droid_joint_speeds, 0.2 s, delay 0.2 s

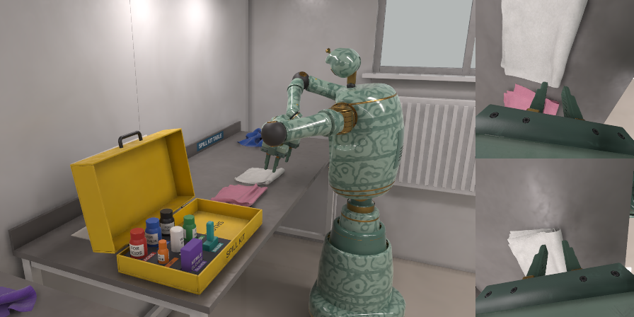R joints 119 -4 -114 110 -111 75 2, 371 59 80, 20 1 -98, -98 1 -20, 29. L joints 95 60 -97 141 100 -101 24, 374 222 79, 21 1 -98, -98 -1 -21, 28. Torso joints 289. Base. Camera -252 1864 667, 41 -86 -30, -90 -43 -1

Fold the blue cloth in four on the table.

[0.11, 0.33, 0.08, 0.17, 0.25, 0.07, -0.44, 0.68, 0.20, -0.20, 0.08, -0.30, 0.49, -0.12, -0.20, 0.68, 0.000, 0.000, 0.000, 0.00]
